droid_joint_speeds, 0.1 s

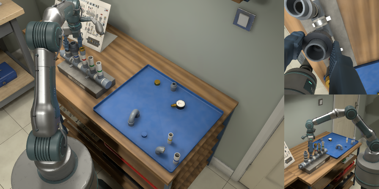R joints -38 35 79 1 66 167, 521 388 200, 0 1 -100, 77 -64 -1, 53. Torso joints 96. Base. Camera -138 -607 1209, 48 40 -78, 65 -76 1

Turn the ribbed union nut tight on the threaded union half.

[0.00, 0.00, 0.00, 0.00, 0.00, 0.00, 0.51, 0.000, 0.000, 0.000, 0.00]
